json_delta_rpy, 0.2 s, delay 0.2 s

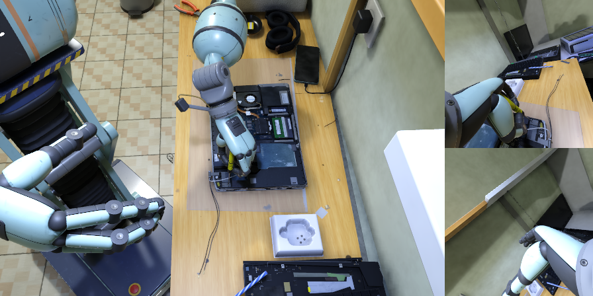R 505 -36 492, 7 94 -32, 99 -10 -8, 96, tips 15 -12 123, 21 106 124, 4 106 125, -13 107 122. L 442 231 77, 9 -18 -98, -99 11 -11, 6, tips 18 -32 106, 18 -62 108, 6 -43 74, -10 -40 66. Camera 707 -103 814, -36 41 -84, 74 67 1

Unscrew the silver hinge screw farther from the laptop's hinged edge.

{"left": {"position": {"x": 1.3, "y": -0.7, "z": 0.8}, "rotation": {"roll": 0.0, "pitch": -0.1, "yaw": -11.2}}}
